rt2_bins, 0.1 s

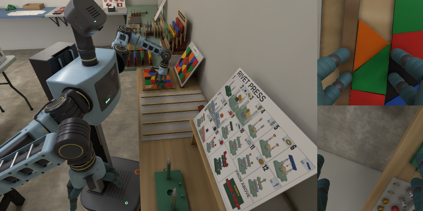R 250 -402 229, -1 0 -100, 73 68 0, 112, tips 19 -66 131, 19 66 131, -19 66 131, -19 -66 131. L 222 506 30, -22 -11 -97, -45 89 0, 50, tips 19 34 131, 19 -33 131, -19 -33 131, -19 34 131. Base. Camera 486 -607 747, -18 75 -63, 97 23 0

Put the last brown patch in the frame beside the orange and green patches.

0 128 128 128 128 128 128 0 128 128 128 128 128 128 128 128 128 128 128 128 128 128 130 128 128 128 139 128 128 128 128 128 128 128 128 128 128 128 128 128 128 128
